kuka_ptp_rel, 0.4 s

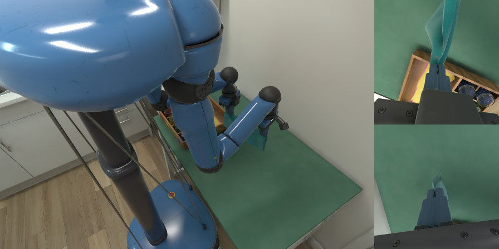R joints -7 4 113 0 -109 -92, 470 -171 197, 14 2 -99, -98 -16 -14, 2. L joints -31 7 109 -5 -110 -52, 440 20 198, 14 2 -99, -98 -16 -14, 2. Torso joints 774. Base. Camera -114 -553 920, 33 62 -71, 84 -53 -7

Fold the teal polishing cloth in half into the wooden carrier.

R: PTP_REL {A1 -6.78, A2 1.72, A3 -1.59, A4 -1.44, A5 -0.15, A6 11.55}
R: GRIP(0.0)
L: PTP_REL {A1 7.70, A2 -0.50, A3 1.14, A4 1.22, A5 0.57, A6 -12.53}
L: GRIP(1.6)
